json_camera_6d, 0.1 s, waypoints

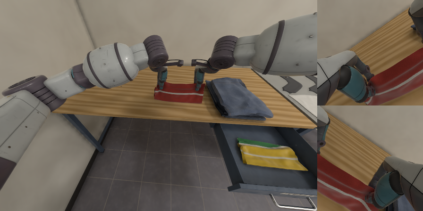R 221 -112 617, 0 71 71, 8 -70 71, 0, tips 20 43 153, 25 63 154, 6 63 155. L 18 -120 629, -1 71 70, -9 70 -71, 0, tips 21 -45 153, 35 -62 154, 5 -62 155. Base. Head 5 45. Camera 1328, 0 -71 -71
{"right": {"position": [0.221, -0.112, 0.617], "rotation": [-0.997, -0.060, 0.054, 0.080, -0.703, 0.706], "gripper": 0.000, "thumb": [0.020, 0.043, 0.153], "index": [0.025, 0.063, 0.154], "middle": [0.006, 0.063, 0.155]}, "left": {"position": [0.018, -0.120, 0.629], "rotation": [0.996, 0.065, -0.056, -0.086, 0.701, -0.708], "gripper": 0.000, "thumb": [0.021, -0.045, 0.153], "index": [0.035, -0.062, 0.154], "middle": [0.005, -0.062, 0.155]}, "base": [0.000, 0.000, 0.000], "head": [0.087, 0.785]}

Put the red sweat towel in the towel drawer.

{"right": {"position": [0.221, -0.112, 0.617], "rotation": [-0.997, -0.057, 0.057, 0.080, -0.695, 0.714], "gripper": 0.001, "thumb": [0.025, 0.075, 0.141], "index": [0.029, 0.044, 0.146], "middle": [0.007, 0.053, 0.149]}, "left": {"position": [0.018, -0.121, 0.629], "rotation": [0.996, 0.066, -0.057, -0.087, 0.701, -0.708], "gripper": 0.000, "thumb": [0.025, -0.075, 0.141], "index": [0.029, -0.045, 0.146], "middle": [0.007, -0.051, 0.149]}, "base": [0.000, 0.000, 0.000], "head": [0.088, 0.785]}
